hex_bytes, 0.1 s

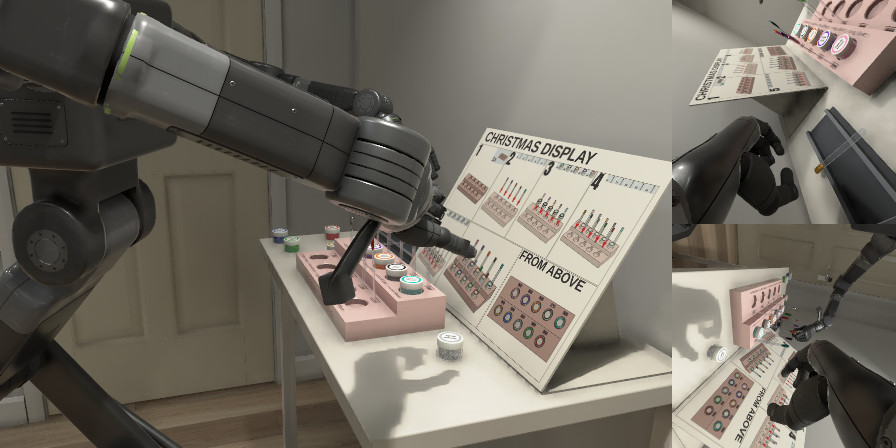R 127 190 612, 77 50 40, -47 0 88, 25, tips 15 19 125, 15 75 126, 6 43 74, -10 40 66, -21 39 59. L 178 254 1155, 42 91 6, -28 7 96, 9, tips 18 -30 106, 18 -64 108, 7 -43 74, -10 -40 66, -21 -39 60. Base. Camera 367, 0 26 96, 100 0 0

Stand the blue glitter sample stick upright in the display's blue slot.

800800800800800800BBD8008008008008008008008008008008008008008008007DB8E78998028E87F9E79800800800800800800800800800800800800800800800800800800
